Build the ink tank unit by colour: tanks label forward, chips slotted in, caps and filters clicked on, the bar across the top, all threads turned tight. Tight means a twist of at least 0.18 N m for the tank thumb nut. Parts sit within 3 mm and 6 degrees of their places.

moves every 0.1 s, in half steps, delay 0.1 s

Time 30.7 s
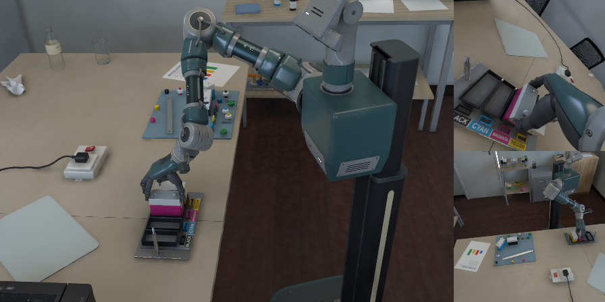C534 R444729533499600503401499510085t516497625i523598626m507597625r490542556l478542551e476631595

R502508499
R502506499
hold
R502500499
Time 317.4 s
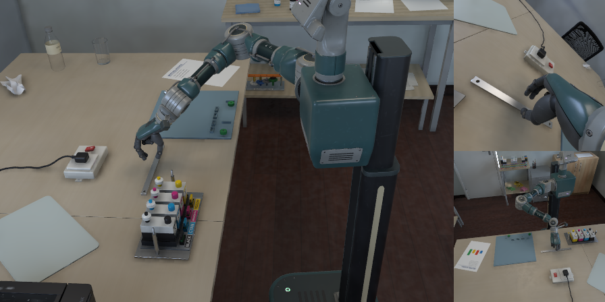C534 R426737595500600500401500511029t515525624i523569626m506568625r490540566l479539559e506665651

Rt500469500i494531499m500477460
Rt500472497i494525496m501486460
Ri495513497m501495474
hold
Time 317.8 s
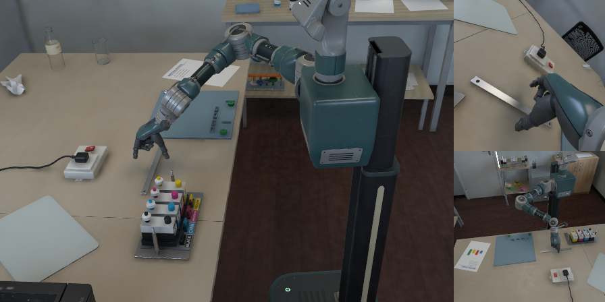C534 R426737595500600500401500511066t515492624i517603625m506544581r490540566l479539559e506665651

Rm500500496
hold
R501498497509500500500t500505501i500495501
R501498497527500499500t500510501i500490501
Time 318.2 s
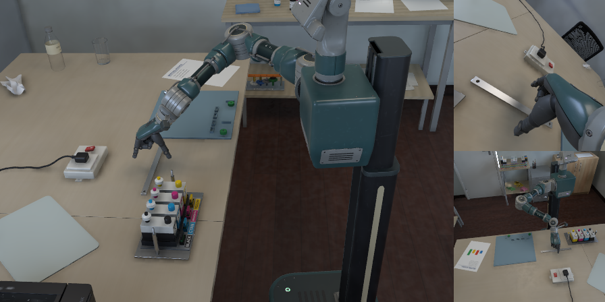C534 R426737595500600501401500511070t515488623i515603624m506544575r490540566l479539559e506665651

R501512497538500499500t500513501i500488500
R502538496540500498500t500511499
R502552499533500497500t500511493i500492490e457512460
R502546499518500499500t501512485i501489483
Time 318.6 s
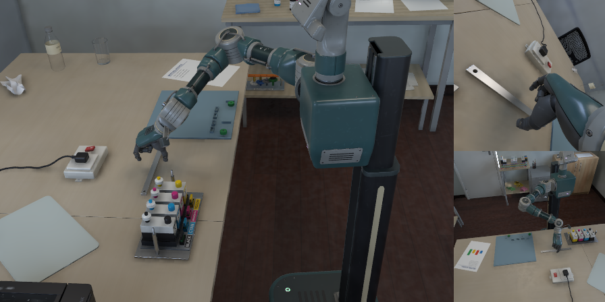C534 R426742595502597526401499511048t515503624i515589625m506544574r490540566l479539559e498665645

R502528499t501510484i501489484
R504512500t501509489i501490491
R503502498500500500500t501511495i501490498
Rt500502498i500499499
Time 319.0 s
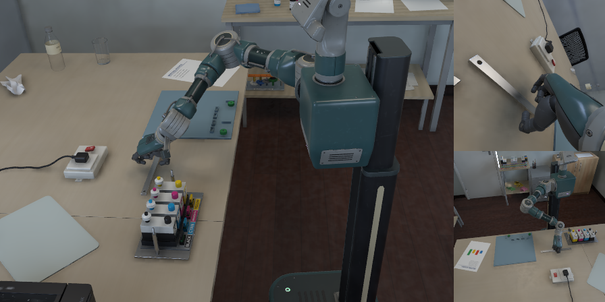C534 R426747596502595530401499511027t516517607i516574608m506544574r490540566l479539559e494667641

Rt500506498i501496498m500500497r500500498l500500498
Rt500501500i500497500m500500499r500501500l501500500
R502498499t500502500m500500501r500500501l500500501
Rt501502500i500499501r500500501l500500501
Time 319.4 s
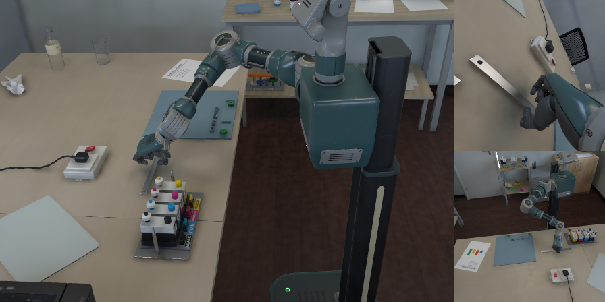C534 R426747596503595530401499511018t517523606i517569607m506544573r490540566l479539559e494668641

R502500499i500497499m500500501
R501506497t500502500i500500501
R501514497t500502500i501497500m500500499
R502518499t500500501i500501500m501500500
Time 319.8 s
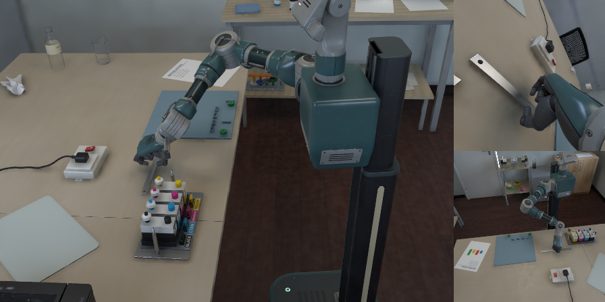C534 R426748596503595530401499511015t517525606i517568608m506544574r490540566l479539560e494668641

R502516499m500500501
R502510499m500500501
R501506497
hold
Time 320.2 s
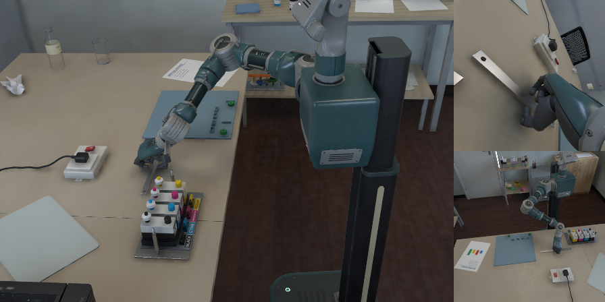C534 R426751596503595530401499511016t517525607i517568607m506543575r490540566l479539560e494670640

R502500499
Rt500501499i500499500
Rt500505500i500495501
hold
Ri500495500
